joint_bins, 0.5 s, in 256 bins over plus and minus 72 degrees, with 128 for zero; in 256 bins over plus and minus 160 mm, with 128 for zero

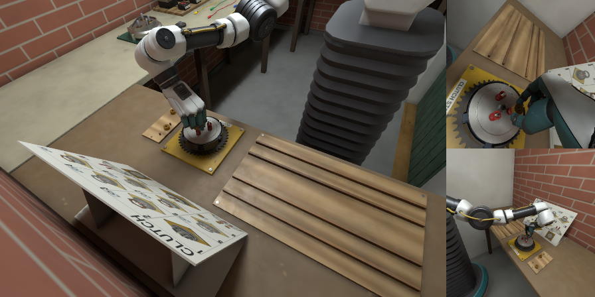R joints 53 25 46 53 -103 -89, 552 -366 88, -1 0 -100, 18 98 0, 7, tips 15 30 124, 16 61 125, 6 44 73, -10 41 65, -21 39 59. Torso joints 424. Base. Camera 917 -17 558, -53 -38 -76, -52 85 -6

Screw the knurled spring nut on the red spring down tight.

108 133 161 136 142 168 0 129 135 125 129 122 125 128 128 125 128 128 125 128 128 126 128 128 128 128
